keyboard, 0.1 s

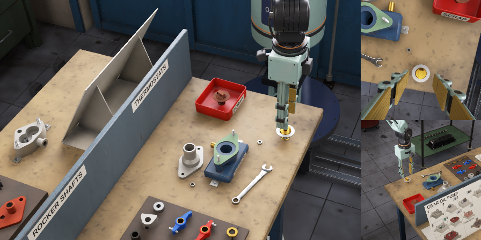R 202 1198 1272, 0 100 0, 41 0 91, 60. Camera 1296, -6 68 73, 100 9 0

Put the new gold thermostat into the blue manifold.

> f6 x30
